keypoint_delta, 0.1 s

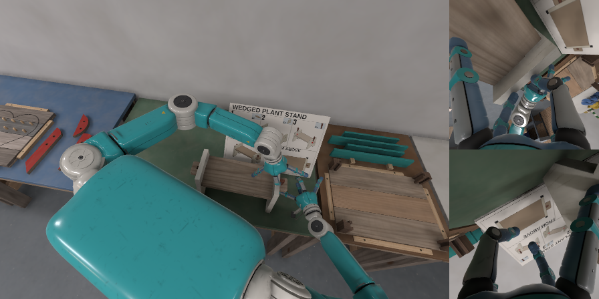R 332 799 393, -11 24 97, -28 -94 20, 24, tips 0 -19 123, 100 0 105, 0 19 123, -95 0 110. L 222 697 365, 36 93 -7, 20 0 98, 34, tips 0 24 126, 96 0 109, 0 -23 126, -96 0 109. Base. Camera 878, 2 82 57, 100 -2 0

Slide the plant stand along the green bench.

R497501500496498500499506498t500500500i509500487m500500500r499500499 L500486500501500507498500493t500498499i500500500m500494502r500500500
